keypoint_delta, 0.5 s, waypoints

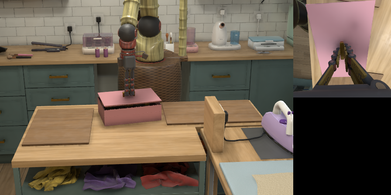R -89 702 2040, 0 100 1, 25 1 -97, 11. Camera 829, 0 34 94, 100 1 0

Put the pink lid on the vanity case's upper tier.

R498506501503500489498500510
